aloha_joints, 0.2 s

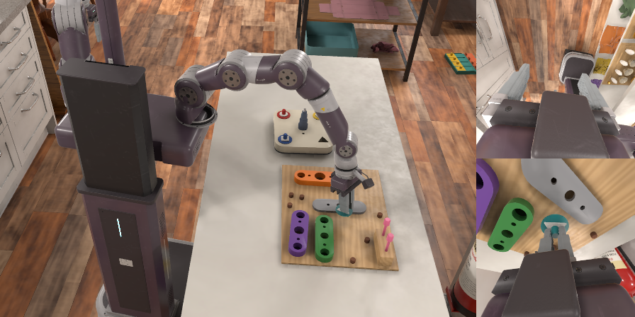R joints 98 57 7 82 -11 24 -147, -30 -689 71, -10 -15 -98, 85 -53 0, 14. L joints 24 18 15 91 0 55 -24, 435 353 288, 0 0 -100, 0 -100 0, 94. Torso joints 731. Base. Camera -1220 -594 1219, 75 16 -64, 22 -98 1
[0.415, 0.323, 0.268, 1.589, -0.001, 0.963, -0.415, 1.00, 1.717, 0.997, 0.128, 1.433, -0.189, 0.421, -2.562, 0.14, 0.731, 0.000, 0.000, 0.000]

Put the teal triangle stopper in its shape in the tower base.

[0.416, 0.324, 0.268, 1.588, 0.000, 0.964, -0.416, 1.00, 1.596, 0.922, 0.170, 1.526, -0.213, 0.374, -2.498, 0.08, 0.731, 0.000, 0.000, 0.000]
